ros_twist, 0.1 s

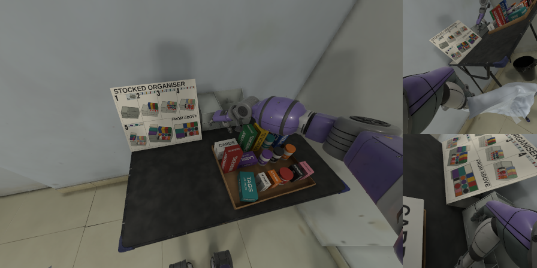R 608 -198 804, 19 -15 -97, 61 79 -1, 68, tips 15 -11 123, 18 102 124, 6 44 74, -10 40 66. L 148 433 805, 18 -10 -98, -85 49 -21, 0, tips 12 -43 125, 25 -47 125, 6 -53 127, -10 -43 56. Base. Head -11 50. Camera 157 -14 1319, 63 -12 -77, -18 -98 0

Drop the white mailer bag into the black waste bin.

right_twist: {linear: {x: -0.039, y: 0.000, z: -0.001}, angular: {x: 0.02, y: 0.02, z: 0.01}}
right_gripper: {position: 0.071}
right_thumb: {thumb_x: 0.000, thumb_y: 0.000, thumb_z: 0.000}
right_index: {index_x: -0.002, index_y: -0.025, index_z: 0.012}
right_middle: {middle_x: 0.000, middle_y: 0.000, middle_z: 0.000}
right_ring: {ring_x: 0.000, ring_y: 0.000, ring_z: 0.000}
left_twist: {linear: {x: 0.000, y: 0.000, z: 0.000}, angular: {x: 0.00, y: 0.00, z: 0.00}}
left_gripper: {position: 0.000}
left_thumb: {thumb_x: 0.000, thumb_y: 0.000, thumb_z: 0.000}
left_index: {index_x: 0.000, index_y: 0.000, index_z: 0.000}
left_middle: {middle_x: 0.000, middle_y: 0.000, middle_z: 0.000}
left_ring: {ring_x: 0.000, ring_y: 0.000, ring_z: 0.000}
cmd_vel: {linear: {x: 0.000, y: 0.000}, angular: {z: 0.00}}
head: {pan: 0.00, tilt: 0.00}
